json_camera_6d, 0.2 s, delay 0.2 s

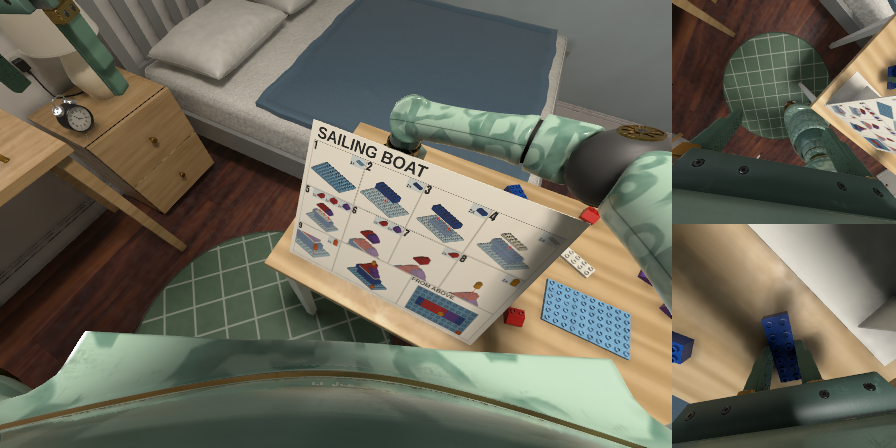R 140 -97 663, 0 47 88, -89 40 -21, 31. L -312 -165 295, 1 46 89, 100 4 -3, 110. Base. Camera 565, 0 -46 -89
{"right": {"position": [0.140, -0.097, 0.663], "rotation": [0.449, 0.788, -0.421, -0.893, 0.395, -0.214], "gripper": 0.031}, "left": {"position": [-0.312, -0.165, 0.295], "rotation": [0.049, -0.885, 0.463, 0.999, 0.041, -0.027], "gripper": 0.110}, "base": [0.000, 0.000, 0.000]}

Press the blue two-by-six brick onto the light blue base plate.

{"right": {"position": [0.180, -0.103, 0.632], "rotation": [0.472, 0.778, -0.415, -0.881, 0.416, -0.224], "gripper": 0.000}, "left": {"position": [-0.311, -0.165, 0.295], "rotation": [0.049, -0.885, 0.462, 0.999, 0.041, -0.029], "gripper": 0.110}, "base": [0.000, 0.000, 0.000]}
